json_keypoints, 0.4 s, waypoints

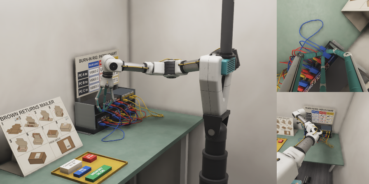R 719 -78 148, 13 3 -99, 98 12 13, 12, tips 0 -6 199, 17 10 201, -10 6 201. Base. Camera -510 1583 781, 50 -83 -25, -86 -51 0
{"arm": {"points": [704.1, -82.0, 267.3, 703.6, -79.9, 146.3, 735.1, -76.2, 150.5], "thumb": [0.0, -5.9, 199.2], "index": [17.2, 10.0, 201.0], "middle": [-9.7, 6.0, 201.4]}, "base": [0.0, 0.0, 0.000]}

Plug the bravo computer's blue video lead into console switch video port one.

{"arm": {"points": [715.6, -82.2, 267.8, 723.6, -79.3, 147.7, 743.2, -76.9, 150.7], "thumb": [0.0, 12.6, 192.1], "index": [5.2, 5.0, 197.8], "middle": [-1.7, 1.3, 197.2]}, "base": [0.0, -0.1, 0.000]}
